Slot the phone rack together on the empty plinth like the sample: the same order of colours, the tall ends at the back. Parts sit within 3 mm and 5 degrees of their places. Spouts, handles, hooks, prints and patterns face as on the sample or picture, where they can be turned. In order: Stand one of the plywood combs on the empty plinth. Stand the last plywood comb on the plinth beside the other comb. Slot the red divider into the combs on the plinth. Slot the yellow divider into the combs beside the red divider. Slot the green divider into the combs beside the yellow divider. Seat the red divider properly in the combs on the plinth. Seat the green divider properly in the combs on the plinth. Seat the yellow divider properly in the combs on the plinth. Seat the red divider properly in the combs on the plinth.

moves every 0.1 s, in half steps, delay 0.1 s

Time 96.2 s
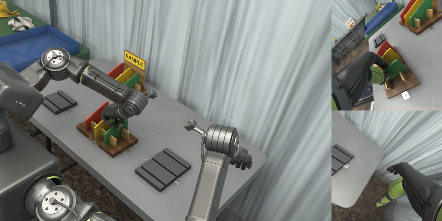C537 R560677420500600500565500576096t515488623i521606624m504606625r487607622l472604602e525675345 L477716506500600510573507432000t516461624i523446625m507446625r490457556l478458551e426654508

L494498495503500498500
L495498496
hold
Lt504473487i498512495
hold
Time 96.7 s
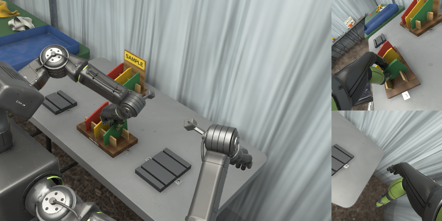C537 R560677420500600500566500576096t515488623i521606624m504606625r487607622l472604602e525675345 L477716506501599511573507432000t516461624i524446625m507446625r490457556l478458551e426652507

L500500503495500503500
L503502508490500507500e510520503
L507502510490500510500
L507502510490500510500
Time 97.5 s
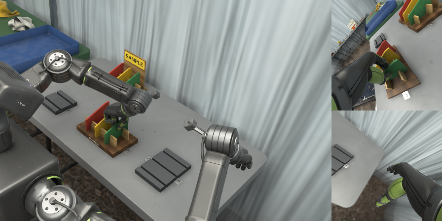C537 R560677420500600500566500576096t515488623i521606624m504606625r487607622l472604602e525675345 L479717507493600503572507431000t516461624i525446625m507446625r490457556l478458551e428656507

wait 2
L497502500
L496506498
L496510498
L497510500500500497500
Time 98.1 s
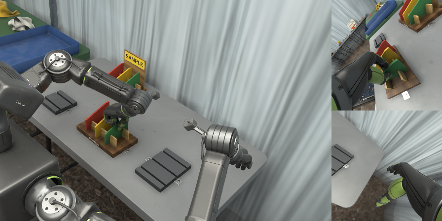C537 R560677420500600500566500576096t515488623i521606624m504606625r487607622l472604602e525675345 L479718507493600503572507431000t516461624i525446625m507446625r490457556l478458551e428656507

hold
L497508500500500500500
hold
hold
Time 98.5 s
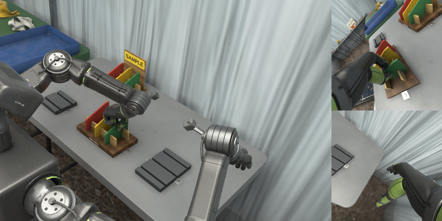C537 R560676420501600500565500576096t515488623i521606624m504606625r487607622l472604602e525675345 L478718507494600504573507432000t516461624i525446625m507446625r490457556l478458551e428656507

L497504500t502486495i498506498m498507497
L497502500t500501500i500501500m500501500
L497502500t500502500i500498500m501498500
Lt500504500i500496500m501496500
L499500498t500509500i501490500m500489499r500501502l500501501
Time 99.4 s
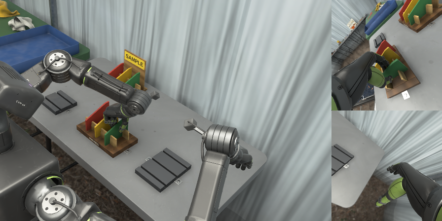C537 R560677420500600500566500576096t515488623i521606624m504606625r487607622l472604602e525675345 L478716507494600503573507432022t515472624i524435625m507435625r490460561l478460555e428654507

L494432502r500500502l501501504e491448477
L480426514502500499500r500500502l501501504e474442487
L461436528505500497500r500500502e457434494
L449470536505500494500r500500502e448438500
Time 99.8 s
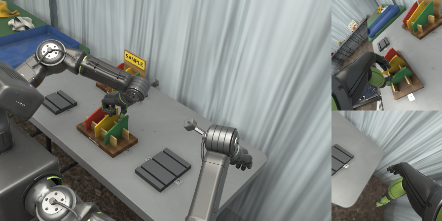C537 R560677420500600500566500576096t515488623i521606624m504606625r487607622l472604602e525675345 L475702510495600505573507432022t515472624i524435625m507435625r490460564l479461559e422642504

L448504534504500495500r500500502e454460508
L464520523503500498500r500500502e474488511
L484520512e493502507
L495512503
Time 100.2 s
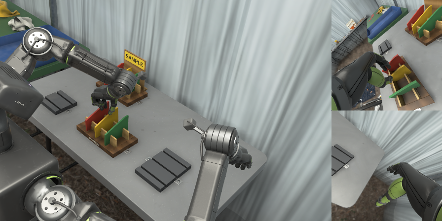C537 R560677420500600500565500576096t515488623i521606624m504606625r487607622l472604602e525675345 L467705516497600508573507432022t515472624i524435625m507435625r490460566l479461560e415637506

hold
L497500500
hold
L497500500
L497508500
L497520500
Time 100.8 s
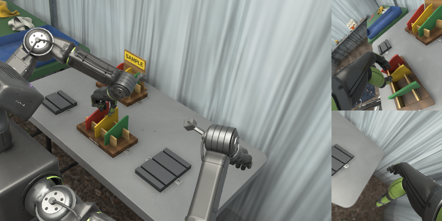C537 R560677420500600500566500576096t515488623i521606624m504606625r487607622l472604602e525675345 L467705516497600508573507432022t515472624i524435625m507435625r490460566l479461560e415638506

L498534501
L498544501t500496500i500504500m500504500
L497538500
L497526500t500500501i499501500m499500500
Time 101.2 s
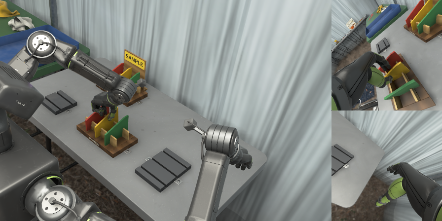C537 R560677420500600500566500576096t515488623i521606624m504606625r487607622l472604602e525675345 L468714516497600508573507432018t515470624i524437625m507437625r490460566l479461560e417642508

L497512500t500495499i499503499m500502499r500500499l500500499
Lt500499500i500501500m500501500r500500501l500499500
Lt500496499i500502500m500502500r500500499
Lt500498501i500503501m500503501r500500501
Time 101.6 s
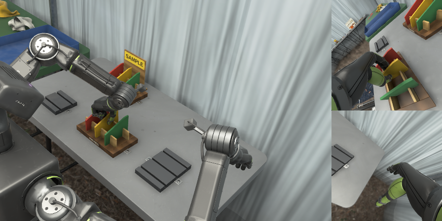C537 R560677420500600500565500576096t515488623i521606624m504606625r487607622l472604602e525675345 L468716516497600508573508432013t515467624i524439625m506438625r490460566l478461559e418642508

Lt500497500i500504500m500504500
Lt500497500i500505500m500505500l500501500
Lt500496500i500506500m500505500
Li500505500m500505500
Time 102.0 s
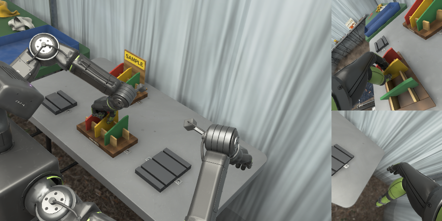C537 R560677420500600500565500576096t515488623i521606624m504606625r487607622l472604602e525675345 L468716516497600508573507432005t515464624i524444626m506443625r490460567l478461560e418642508

Lt500501500i500501499m500505500
Lt501492497i499505498m500503498r500500499
Lt502480492i498510496m499507495r500500497l501499498
Lt503471487i497514494m499512493
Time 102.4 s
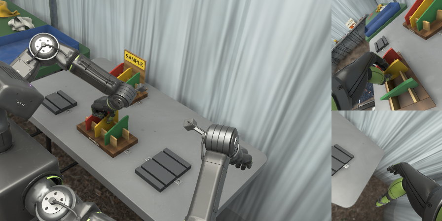C537 R560677420500600500565500576096t515488623i521606624m504606625r487607622l472604602e525675345 L467716516497600508573507432002t515463624i524446625m507446625r490460566l478461560e418642508

Lt503471487i496514494m499512493r500500497l501499497
Lr500500497
Lr500500497l500500498
L498498501498500501500t503473487i498515493r500500497l500500498
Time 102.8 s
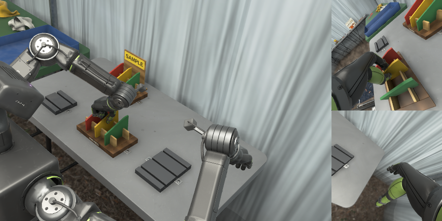C537 R560677420500600500566500576096t515488623i521606624m504606625r487607622l472604602e525675345 L468716516497600508573507432000t515461624i522446625m508446625r490460562l479460556e418642508

L500498503495500503500r500500497l500500498
L501498504495500503500
L502500503495500503500i495514494m497512493r500499497l500499498
L502500503497500502500
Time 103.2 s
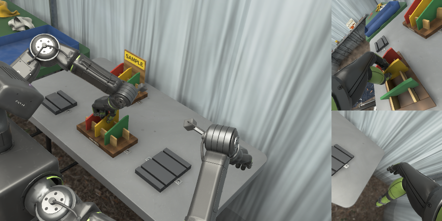C537 R560677420500600500565500576096t515488623i521606624m504606625r487607622l472604602e525675345 L468716516495600505573507432000t516462624i526447625m508446625r490460559l479460554e419644509

hold
Lr500499499l500499498
hold
hold
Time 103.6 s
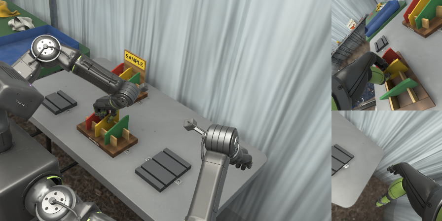C537 R560677420500600500565500576096t515488623i521606624m504606625r487607622l472604602e525675345 L468716516494600504573507432000t515461624i523446626m504446625r490458557l478458551e419644509

L497504500i497515493r499499499
L497510500
L497514500
L497512500
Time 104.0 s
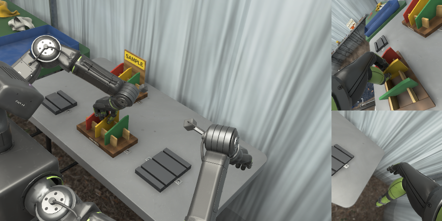C537 R560676420500600500565500576096t515488623i521606624m504606625r487607622l472604602e525675345 L468717516494600504573507432000t515461624i525447625m504446624r490458556l478458551e419645509

L497512500
L497510500500500500500
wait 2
L497506500t501486495i497508497m501506497
L497502500t500501500i500501500m500501500
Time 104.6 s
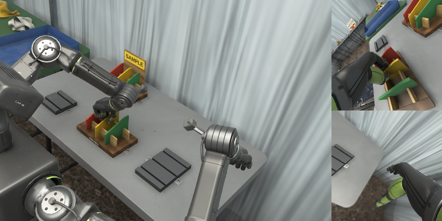C537 R560677420501600500566500576096t515488623i521606624m504606625r487607622l472604602e525675345 L468718516495600505573507432000t515461624i525446625m504446624r490458556l478458551e419645509

Lt500502500i500498500m499498500
L497502500t500504500i501496500m499496500
Lt500508500i500491499m500490500r500501502l500501501
L499494498t500509500i499490499m501491500r501503503l501503503
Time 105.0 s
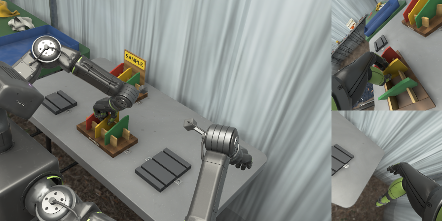C537 R560677420500600500565500576096t515488623i521606624m504606625r487607622l472604602e525675345 L468718516494600504573507432011t515467624i525441625m504441625r490458556l478458551e419645509

L497486500t500505500i499493500m502494500r500501506l500501504
L497474500m502498501r500500504l500501503
L497454500r500500503l500499504e492476489
L495436503r500500502l501501504e485466486
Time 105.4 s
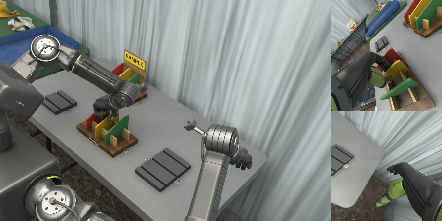C537 R560677420500600500565500576096t515488623i521606624m504606625r487607622l472604602e525675345 L468713516494600504573507432022t515472624i524434625m506435625r490460562l478460556e418642508

L482428515r500500502l501501504
L464434528r500500502
L453470538502500499500r500500502
L453506541r500500502
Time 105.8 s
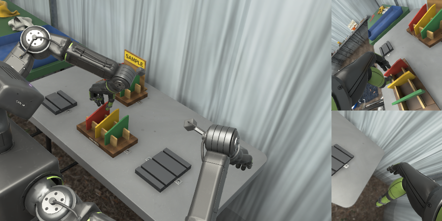C537 R560676420500600500566500576096t515488623i521606624m504606625r487607622l472604602e525675345 L462701522495600505573507432022t515472624i524434625m506435626r490460565l479461559e409636509

L468522527
L484520512
L494512502
hold
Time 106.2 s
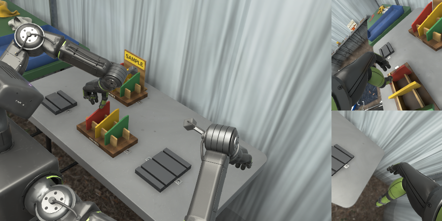C537 R560677420500600500565500576096t515488623i521606624m504606625r487607622l472604602e525675345 L458705526495600505573507432022t515472624i524434625m506435626r490460566l479461560e406637513

hold
hold
L497508500
L499520498
L500536500
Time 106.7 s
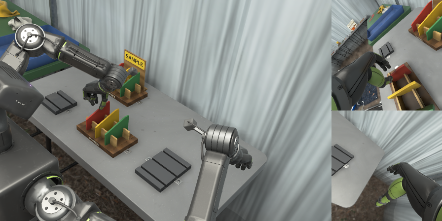C537 R560677420500600500566500576096t515488623i521606624m504606625r487607622l472604602e525675345 L458707525495600505573507432022t515472624i524434625m506435626r490460566l479461560e407638513

L498544501t500496500i500504500m500504499e512516504
L497538500
L497526500t500501500i499500500m500501500
L497512500t500496499i499502499m500502499r500500499l500500499
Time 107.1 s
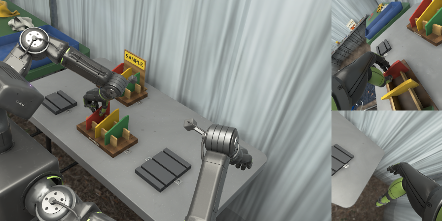C537 R560677420500600500565500576096t515488623i521606624m504606625r487607622l472604602e525675345 L458716526495600505573507432016t515469624i524437625m506438625r490460566l479461560e409642514

Lt500499500i500501500m500501500r500500501l500499500
Lt500496499i500503499m500502499r500500499
Lt500499501i500502501m500503501r500500501
Lt500498501i500503501m500503501
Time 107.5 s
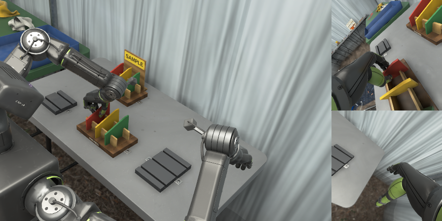C537 R560677420500600500565500576096t515488623i521606624m504606625r487607622l472604602e525675345 L458716526495600505573507432012t515466623i523440625m506440625r490460566l479460560e409642514

Lt500498501i500503501m500503501l500501500
Lt500496500i500506500m500505500
Lt500495500i500507500m500505500
Lt500495500i500507500m500505500
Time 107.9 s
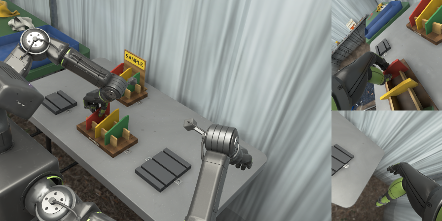C537 R560677420500600500565500576096t515488623i521606624m504606625r487607622l472604602e525675345 L458716526495600505573507432003t515464625i524445627m506445626r490460566l478461560e409642514

Lt500494498i499504498m500503498r500500499
Lt502483493i498508495m500507495r500500497l501499498
Lt503473487i497513493m499512492
Lt503472487i497514494m499513493r500500497l501499497
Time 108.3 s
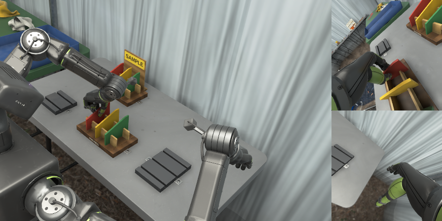C537 R560677420500600500565500576096t515488623i521606624m504606625r487607622l472604602e525675345 L458716526495600505573507432001t515462624i524446625m507446625r490460564l479460558e409642514

Lr500500497
Li495515494r500500497l500500498
L498498501500502500500r500500497l500500498
L500498503498502501500r500500497l500500498
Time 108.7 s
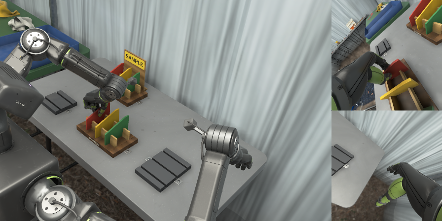C537 R560677420500600500566500576096t515488623i521606624m504606625r487607622l472604602e525675345 L458716526495600505573507432000t516462624i523446626m509447625r490460561l479460555e409642514

L500498503495500503500
Lt504472487m496513493r500499497l500499498
L497498500498500501500
hold
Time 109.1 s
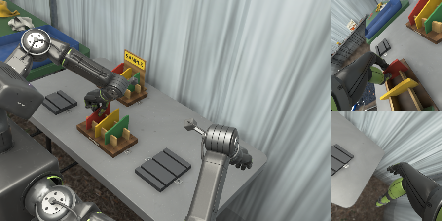C537 R560677420500600500566500576096t515488623i521606624m504606625r487607622l472604602e525675345 L458716526493600503572507431000t515462624i523446626m505446625r490459557l478459552e409642514

Lr499499499l500499498
hold
L496498498502500499500
L495498496502500496500r500498499
L494498495502500496500
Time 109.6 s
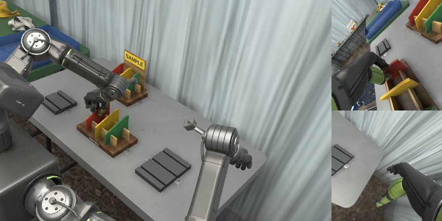C537 R560677420500600500565500576096t515488623i521606624m504606625r487607622l472604602e525675345 L458716526494600504572507431000t515462624i523446626m505446625r490458556l478458551e409642514

L494498495503500498500
hold
hold
hold
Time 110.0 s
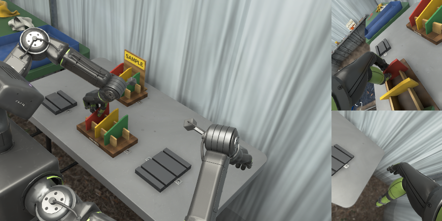C537 R560677420500600500565500576096t515488623i521606624m504606625r487607622l472604602e525675345 L458716525495600506572508431000t515462624i523446626m505446625r490457556l478458551e408642514

L498498501497500502500
L501500504493500505500
L501500504492500506500
L501500504493500505500
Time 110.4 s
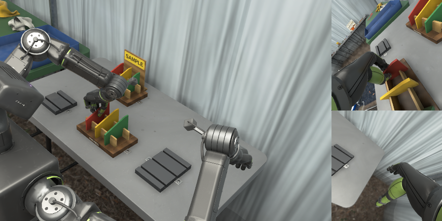C537 R560677420500600500566500576096t515488623i521606624m504606625r487607622l472604602e525675345 L458716526492600502572507431000t515462624i523446626m505446625r490457556l478458551e409643515

L500498503497500502500
hold
L497498500
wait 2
L497504500
L497510500
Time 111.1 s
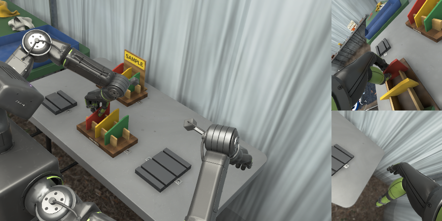C537 R560677420500600500565500576096t515488623i521606624m504606625r487607622l472604602e525675345 L458716526491600501572507431000t515462624i523446626m505446625r490457556l478458551e410643515

L497514500m500512494
L497514500
L497514500498500501500
hold
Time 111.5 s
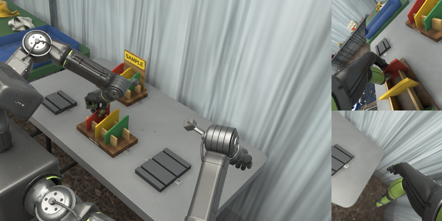C537 R560676420501600500566500576096t515488623i521606624m504606625r487607622l472604602e525675345 L458718526491600501572507431000t515461624i523446626m505446625r490457556l478458551e410644515

hold
L499514498
L499516498
L497516500
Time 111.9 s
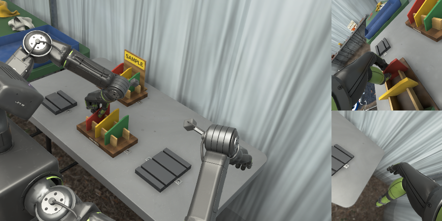C537 R560676420501600500565500576096t515488623i521606624m504606625r487607622l472604602e525675345 L458718526491600501572507431000t515461624i523446626m505446625r490457556l478458551e410644515

L496516501
hold
L497516500
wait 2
L497508500t502486495i499508497m500506497
L497502500t499500500i500501500m500501500
L498502501t500502500i500498500m500498500
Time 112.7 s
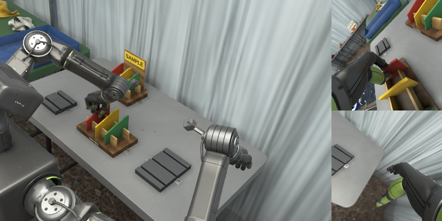C537 R560677420501600500565500576096t515488623i521606624m504606625r487607622l472604602e525675345 L458718526491600501572507431001t515462624i523446626m506446625r490457556l478458551e410644515

Lt500504500i500496500m500496500
Lt500509500i499493499m500490500r500501502l500501501
L497496500t500509500i500489499m500490500r500504504l501502505
L497488500t500505500i500493500m500494500r500501505l500501504
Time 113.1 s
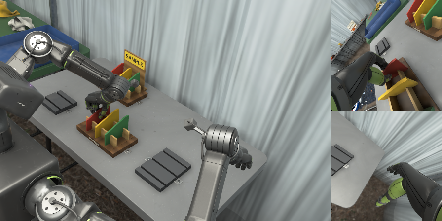C537 R560677420500600500565500576096t515488623i521606624m504606625r487607622l472604602e525675345 L458718526490600500572507431015t514469624i523440625m506438625r490458557l478459551e410644515

L497476500i501496500r500501503l501502504
L497458500i501500500m501500500r500499504l501501504
L496440501500502500500l501501504e488468486
L485430503500508497500r500499503e471458486
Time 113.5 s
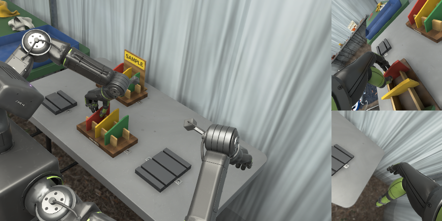C537 R560677420500600500565500576096t515488623i521606624m504606625r487607622l472604602e525675345 L458712526490600500572507431022t515472624i524435625m506435625r490459563l479461557e408640514

L472426505500516497500r500500502
L454436508500524497500
L445450512499532496500r500501501
L442462514498534494500r500501501
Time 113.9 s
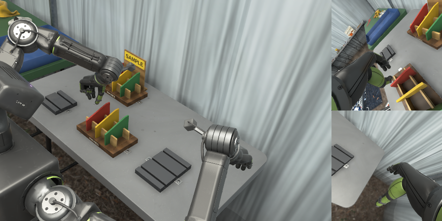C537 R560677420500600500565500576096t515488623i521606624m504606625r487607622l472604602e525675345 L452698527493600502562506421022t515472624i524435625m507435625r490459565l479461559e394632514

L440470513499534496500
L442474511499536496500
L443474513498534497500
L442474514498534497500
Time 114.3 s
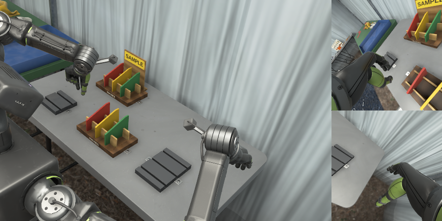C537 R560677420500600500565500576096t515488623i521606624m504606625r487607622l472604602e525675345 L439691531497600502539503408022t515472624i524435625m507435625r490460566l479461559e372632517

L443476513498532497500
L452480512498528497500e420518500
L463484509498522497500e436516496
L475488506499514498500
